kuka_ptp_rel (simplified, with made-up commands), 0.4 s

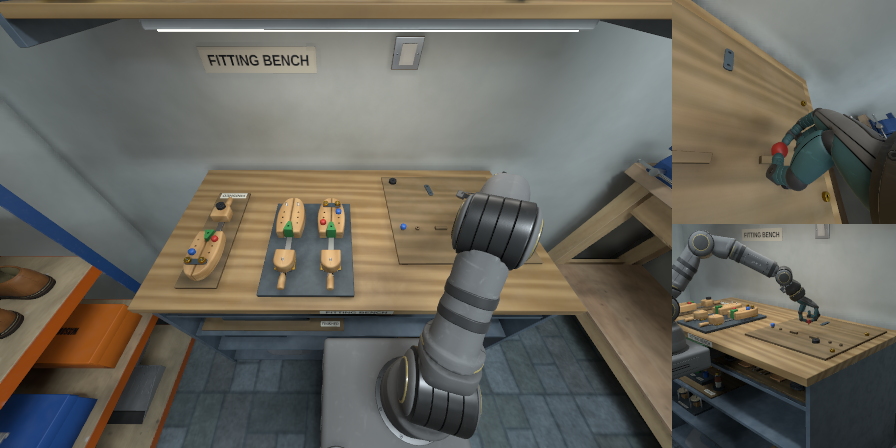R joints 13 31 -24 90 20 27 -11, 522 -284 72, -4 2 -100, 81 -58 -4, 7, tips 15 24 90, 15 52 92, 6 37 53. Torso joints 474. Base. Head 0 49. Camera 17 158 623, 65 0 -76, 0 -100 0

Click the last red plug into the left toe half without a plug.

PTP_REL {A1 -20.40, A2 -8.79, A3 -6.73, A4 11.22, A5 -9.68, A6 -0.77, A7 12.61}
GRIP(0.0)
